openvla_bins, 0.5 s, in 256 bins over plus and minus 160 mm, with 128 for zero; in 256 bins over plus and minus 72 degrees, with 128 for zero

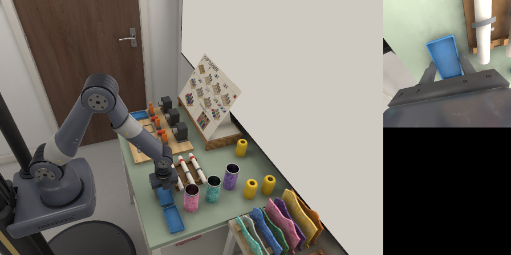R -118 279 1141, -5 76 65, 93 -20 31, 57. Base. Camera 977, 5 -76 -65

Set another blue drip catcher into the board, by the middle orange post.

116 86 139 129 114 117 110 128 128 128
